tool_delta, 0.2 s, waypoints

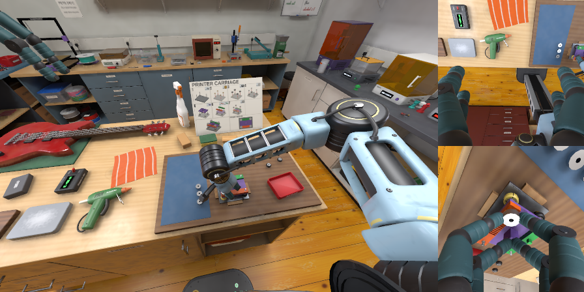R 30 494 272, 19 96 21, -73 0 68, 14, tips 19 -15 130, 19 16 131, -19 6 128, -19 -5 127. L -372 94 282, 0 100 0, 98 0 17, 112, tips 19 66 131, 19 -66 131, -19 -66 131, -19 66 131. Base. Head -10 45. Camera 1445, 0 71 70, 100 0 0

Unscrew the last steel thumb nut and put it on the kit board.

R503509499479500430486t500513494i500479491m500490494r500510494 L500500500500500500500 B500500500
